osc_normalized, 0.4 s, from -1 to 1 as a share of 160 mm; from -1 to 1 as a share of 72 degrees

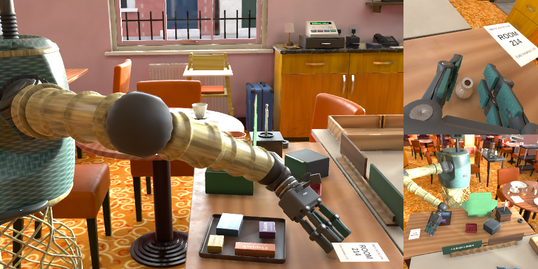R 686 -690 851, 35 -75 -55, -91 -41 -1, 39. Base. Camera 18 -1481 1408, 37 88 -29, 92 -39 -2

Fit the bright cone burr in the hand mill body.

[0.001, -0.007, -0.004, 0.000, 0.000, 0.000, 0.89, 0.000, 0.000, 0.000]
